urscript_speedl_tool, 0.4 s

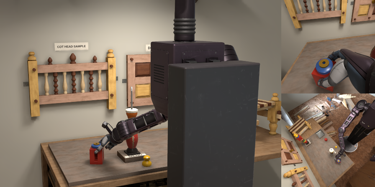R -193 549 1568, -71 71 3, 5 0 100, 58, tips 12 4 105, 20 75 105, 5 75 105, -8 36 47, -18 35 42. Base. Camera 631, 0 19 98, 100 0 0

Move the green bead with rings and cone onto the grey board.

speedl(in_tool([0.000, 0.000, 0.000, 0.00, 0.00, 0.00]), a=5)
rq_move(55)
set_thumb([0.000, -0.003, 0.000])
set_index([0.000, 0.000, 0.000])
set_middle([0.000, 0.000, 0.000])
set_ring([0.000, -0.004, 0.012])
set_little([-0.001, -0.005, 0.010])
set_base([0.000, 0.000, 0.000])
